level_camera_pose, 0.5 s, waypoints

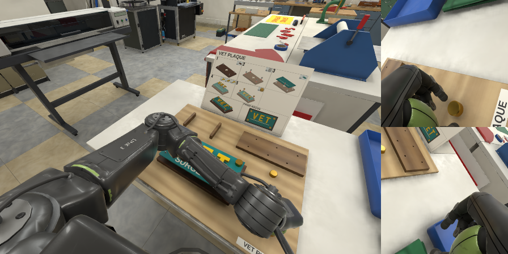R 531 359 74, 1 100 1, -3 -1 100, 19, tips 15 23 124, 16 71 125, 6 44 74, -10 40 66, -21 39 60. L 216 480 106, -2 100 -1, -96 -2 -29, 22, tips 15 -21 124, 15 -73 125, 6 -43 74, -10 -40 66, -21 -39 59. Base. Camera 530, 0 70 71, 100 0 0
R633590269501600501497499600019t500500500i500500500m500500500r500500500l500500500 L554620277498600499404498471022t500500500i500500500m500500500r500500500l500500500 B500500500

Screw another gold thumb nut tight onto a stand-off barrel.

R633590268501600501497499600018m500499500r500500499 L556622277500600501405500470022
